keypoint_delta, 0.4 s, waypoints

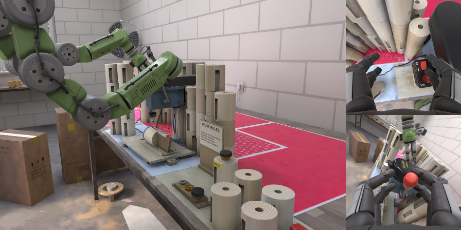R -76 87 1186, -25 20 95, 79 -52 32, 34, tips 18 -25 146, 18 25 146, -18 26 147, -18 -25 147. L -109 113 1459, 59 78 20, 33 0 -94, 104, tips 18 60 146, 18 -60 147, -18 -60 146, -18 60 147. Base. Camera 466, -1 22 98, 100 2 0

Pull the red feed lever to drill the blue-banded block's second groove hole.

R532478513487502492495523496t500500500i500500500m500497499r500500500 L527518509502498497498497506i500499500m500499501r500500500 B500500500
